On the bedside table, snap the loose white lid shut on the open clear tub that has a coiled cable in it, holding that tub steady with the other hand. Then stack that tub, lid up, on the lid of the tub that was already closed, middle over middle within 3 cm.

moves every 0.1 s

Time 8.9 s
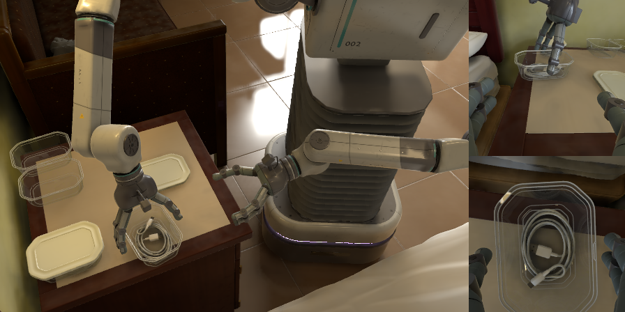C547 R452706385518595475418500443126t500427646i512572646m488572646e439588471 L497699404409522464463500593118t500568646i512433646m488433646e642662412

R501506501
hold
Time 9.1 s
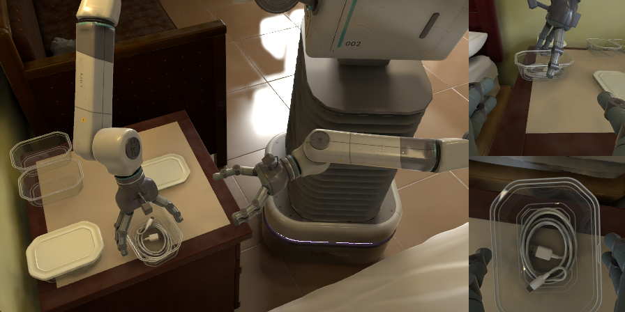C547 R452708385518595475418500443126t500427646i512572646m488572646e439590471 L497699404409522464463500593118t500568646i512433646m488433646e642662412

hold
hold
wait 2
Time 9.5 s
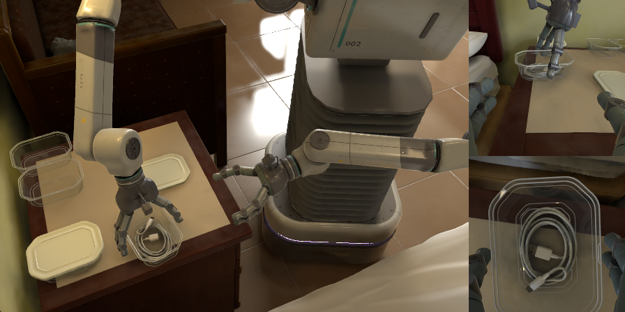C547 R452708385517595475418500443126t500427646i512572646m488572646e439590471 L497699404409522464463500593118t500568646i512433646m488433646e642662412

R501497502
R501496502
